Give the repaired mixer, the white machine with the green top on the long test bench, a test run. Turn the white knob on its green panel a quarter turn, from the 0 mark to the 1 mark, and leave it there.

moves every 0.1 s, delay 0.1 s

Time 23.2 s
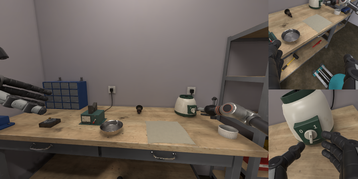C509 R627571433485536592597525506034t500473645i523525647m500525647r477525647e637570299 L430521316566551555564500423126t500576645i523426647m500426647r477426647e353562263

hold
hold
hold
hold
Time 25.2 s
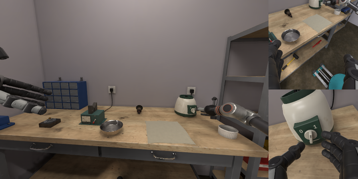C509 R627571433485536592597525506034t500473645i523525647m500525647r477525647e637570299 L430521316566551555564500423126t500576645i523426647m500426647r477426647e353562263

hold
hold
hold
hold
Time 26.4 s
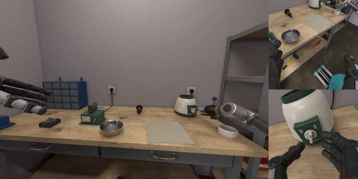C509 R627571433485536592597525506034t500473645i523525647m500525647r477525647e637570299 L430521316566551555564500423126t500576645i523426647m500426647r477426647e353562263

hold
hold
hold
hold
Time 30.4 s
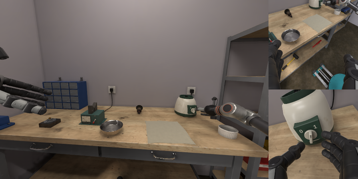C509 R627571433485536592597525506034t500473645i523525647m500525647r477525647e637570299 L430521316566551555564500423126t500576645i523426647m500426647r477426647e353562263

hold
hold
hold
hold
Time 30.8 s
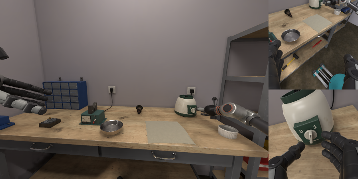C509 R627571433485536592597525506034t500473645i523525647m500525647r477525647e637570299 L430521316566551555564500423126t500576645i523426647m500426647r477426647e353562263

hold
hold
hold
hold
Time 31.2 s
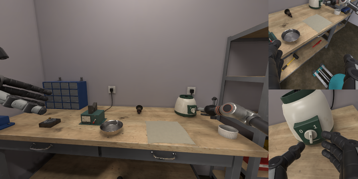C509 R627571433485536592597525506034t500473645i523525647m500525647r477525647e637570299 L430521316566551555564500423126t500576645i523426647m500426647r477426647e353562263

hold
hold
hold
R497504505502501501500t500502500i500499500m500498500r500499500
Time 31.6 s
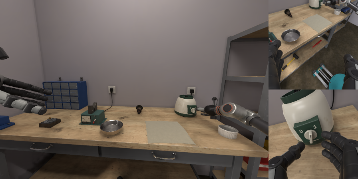C509 R627571433485536592597525506034t500473645i523525647m500525647r477525647e637570299 L430521316566551555564500423126t500576645i523426647m500426647r477426647e353562263

R494508511504502502500t500506500i500495500m500495500r500495500
R494508515m500495500
R496505516t500506500i500495500m500495500r500495500
R498503513t500506500i500495500m500495500r500495500
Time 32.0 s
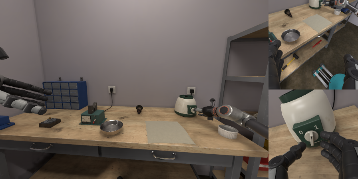C509 R625574437486532594596527505027t500477645i523522647m500522647r477522647e635572301 L430521316566551555564500423126t500576645i523426647m500426647r477426647e353562263

R499501509t500506500i500495500m500495500r500495500
R500500505t500506500i500495500m500495500r500495500
R500499502500501501500t500506500i500495500m500494500r500495500
R500499501500502505500t500506500i500495500m500494500r500495500
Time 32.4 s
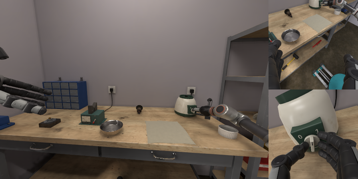C509 R624574442486532594596527505016t500483645i523517647m500516647r477517647e632573306 L430521316566551555564500423126t500576645i523426647m500426647r477426647e353562263

R500500501499502509500t500506500i500495500m500494500r500495500
R501501501497503512500t500501500i500495500m500494500r500495500
R502501501496504514500i500495500m500494500r500495500
R502501501496504514500i500495500m500499499r500495500
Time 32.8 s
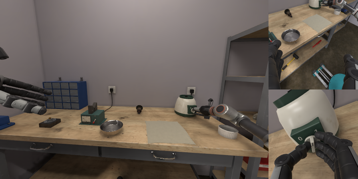C509 R624574442485532593592538501006t500487646i523511647m500510647r477511647e631573306 L430521316566551555564500423126t500576645i523426647m500426647r477426647e353562263

R501501502496504514500t500500499i500495500r500495500
R501501502496503515500t500505498i500499499m500496498r500499499
R501502502496503515500t500510496i500497498m500492498r500497498
R501502502496503514500t500515494i500495497m500488496r500495497e498497503
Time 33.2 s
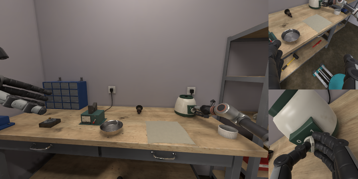C509 R625574442482534592581558494006t500487645i523506647m500510647r477507647e630573307 L430521316566551555564500423126t500576645i523426647m500426647r477426647e353562264

R501501502496503512500t500516493i500494497m500488495r500494497
R501501502498502507500m500488495
Rr500493497
Rr500494498
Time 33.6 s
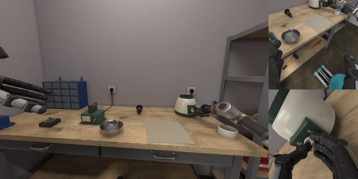C509 R625574442480536591570570488003t500489645i523501643m500509647r477507645e630571308 L430521316566551555564500423126t500576645i523426647m500426647r477426647e354562264

hold
R501502502500500500500
hold
hold
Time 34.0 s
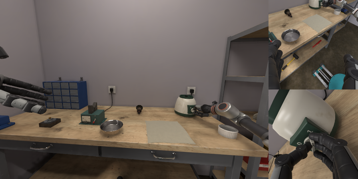C509 R625574442480536591570570488003t500489645i523501643m500509647r477506645e630571308 L430521316566551555564500423126t500576645i523426647m500426647r477426647e354562264

hold
hold
hold
hold
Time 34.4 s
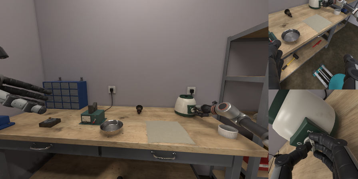C509 R625574442479536591570570488003t500489645i523501643m500509647r477506645e630571308 L430521316566551555564500423126t500576645i523426647m500426647r477426647e354562264

hold
hold
hold
hold
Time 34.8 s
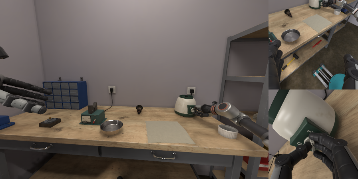C509 R625574442479536591570570488003t500489645i523501643m500509647r477506645e630571308 L430521316566551555564500423126t500576645i523426647m500426647r477426647e354562264

hold
Rm500487494r500496499
hold
hold
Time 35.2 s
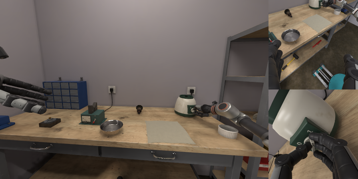C509 R625574442479536591570570488003t500489645i523501643m500509647r477506645e630571308 L430521316566551555564500423126t500576645i523426647m500426647r477426647e354562264

hold
hold
hold
hold
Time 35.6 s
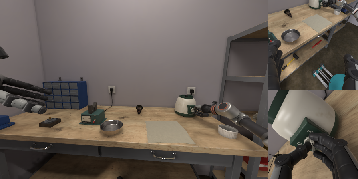C509 R625574442479536591570570488003t500489645i523501643m500509647r477506645e630571308 L430521316566551555564500423126t500576645i523426647m500426647r477426647e354562264

hold
hold
hold
hold
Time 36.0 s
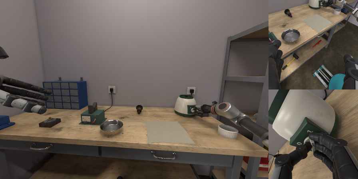C509 R625574442479536591570570488003t500489645i523501643m500509647r477506645e630571308 L430521316566551555564500423126t500576645i523426647m500426647r477426647e354562264

hold
hold
hold
hold
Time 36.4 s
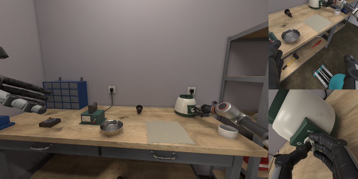C509 R625574442479536591570570488003t500489645i523501643m500509647r477506645e630571308 L430521316566551555564500423126t500576645i523426647m500426647r477426647e354562264

hold
hold
hold
hold
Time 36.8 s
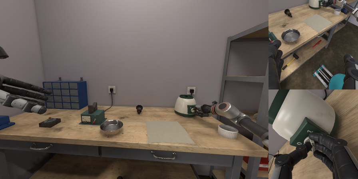C509 R625574442479536591570570488003t500489645i523501643m500509647r477506645e630571308 L430521316566551555564500423126t500576645i523426647m500426647r477426647e354562264

hold
Rm500486493r500497499
hold
hold
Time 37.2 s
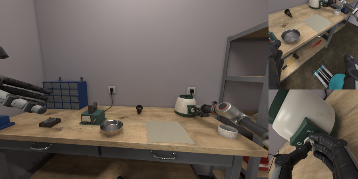C509 R625574442479536591570570488003t500489645i523501643m500509647r477506645e630571308 L430521316566551555564500423126t500576645i523426647m500426647r477426647e354562264

hold
hold
hold
hold
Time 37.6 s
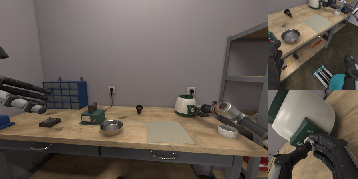C509 R625574442479536591570570488002t500489645i523501643m500509647r477506645e630571308 L430521316566551555564500423126t500576645i523426647m500426647r477426647e354562264

hold
hold
R501501501t500510496m500490496r500498500
R501501498t500502499m500498499r500499500
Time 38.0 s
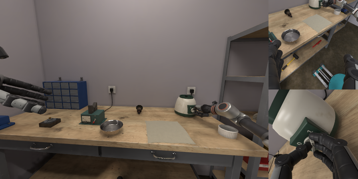C509 R625574442479536591570570488002t500489645i523501643m500509647r477506645e630571308 L430521316566551555564500423126t500576645i523426647m500426647r477426647e354562264

R502501494499500500500t500499500i500501500m500501500r500501500
R502499487497500500500t500499500i500502500m500501500r500502500
R503492478494500499500t500499499i500503500m500502500r500503500
R504485472490500499500t500497500i500507501m500506500r500505500
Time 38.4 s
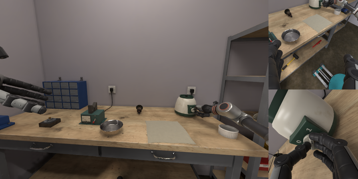C509 R632570439480538590570570487005t500487645i523501643m500510647r477507645e638567306 L436517317566551555564500423126t500576645i523426647m500426647r477426647e360558264

R504477468488500499500t500491500i500515503m500510500r500511501
R504472466487500498500t500485500i500520503m500514499r500516501
R505470468487500498500t500482500i500521502m500517499r500520501
R504470472488500499500t500480500i500522501m500519500r500521501
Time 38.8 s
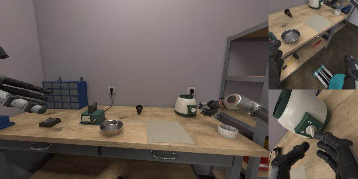C509 R627565425481552583572565475020t500481645i523514645m500518647r477516646e637564299 L430521316566551555564500423126t500576645i523426647m500426647r477426647e354562263

R502476479490500499500i500518500m500515500r500516500
R501483486493499499500i500512500r500510500
R500491493t500495500
hold
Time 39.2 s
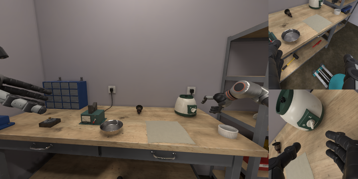C509 R628555415482563575573560467056t500463645i523535646m500536647r477536647e636558299 L430521316566551555564500423126t500576645i523426647m500426647r477426647e354562264

hold
hold
hold
hold
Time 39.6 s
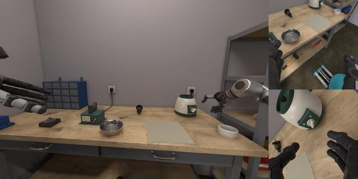C509 R628554415482564575573560467059t500461645i523538646m500538646r477538646e636557299 L430521316566551555564500423126t500576645i523426647m500426647r477426647e353562263

hold
hold
hold
hold
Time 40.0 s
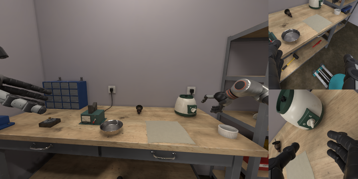C509 R628554415482564575573560467059t500461645i523538646m500538646r477538646e636557299 L430521316566551555564500423126t500576645i523426647m500426647r477426647e353562263

hold
hold
hold
hold
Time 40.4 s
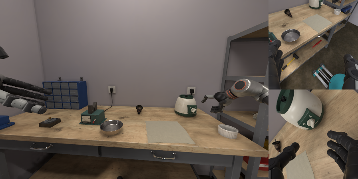C509 R628554415482564575573560467059t500461645i523538646m500538646r477538646e636557299 L430521316566551555564500423126t500576645i523426647m500426647r477426647e354562263

hold
hold
hold
hold
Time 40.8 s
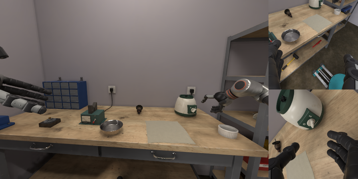C509 R628554415482564575573560467059t500461645i523538646m500538646r477538646e636557299 L430521316566551555564500423126t500576645i523426647m500426647r477426647e354562263

hold
hold
hold
hold
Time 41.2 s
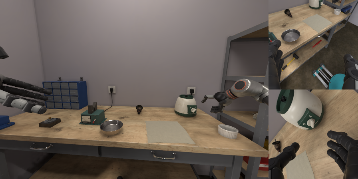C509 R628554415482564575573560467059t500461645i523538646m500538646r477538646e636557299 L430521316566551555564500423126t500576645i523426647m500426647r477426647e354562263

hold
hold
hold
hold
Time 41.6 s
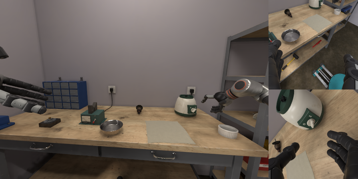C509 R628554415482564575573560467059t500461645i523538646m500538646r477538646e636557299 L430521316566551555564500423126t500576645i523426647m500426647r477426647e354562263

hold
hold
hold
hold
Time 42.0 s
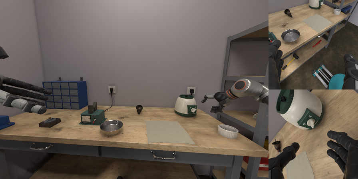C509 R628554415482564575573560467059t500461645i523538646m500538646r477538646e636557299 L430521316566551555564500423126t500576645i523426647m500426647r477426647e353562263

hold
hold
hold
hold
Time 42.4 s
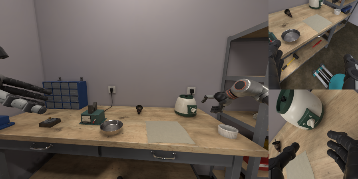C509 R628554415482564575573560467059t500461645i523538646m500538646r477538646e636557299 L430521316566551555564500423126t500576645i523426647m500426647r477426647e354562263

hold
hold
hold
hold
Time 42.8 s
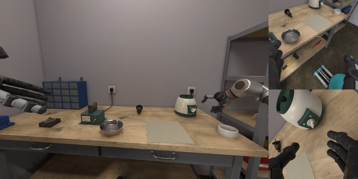C509 R628554415482564575573560467059t500461645i523538646m500538646r477538646e636557299 L430521316566551555564500423126t500576645i523426647m500426647r477426647e354562263

hold
hold
hold
hold
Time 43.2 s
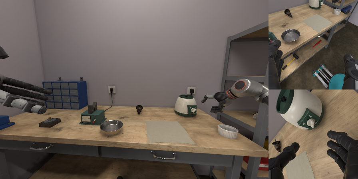C509 R628554415482564575573560467059t500461645i523538646m500538646r477538646e636557299 L430521316566551555564500423126t500576645i523426647m500426647r477426647e354562263

hold
hold
hold
hold
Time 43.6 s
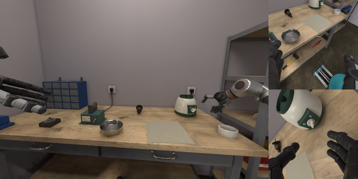C509 R628554415482564575573560467059t500461645i523538646m500538646r477538646e636557299 L430521316566551555564500423126t500576645i523426647m500426647r477426647e353562263

hold
hold
hold
hold
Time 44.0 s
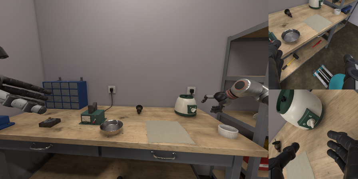C509 R628554415482564575573560467059t500461645i523538646m500538646r477538646e636557299 L430521316566551555564500423126t500576645i523426647m500426647r477426647e354562263

done
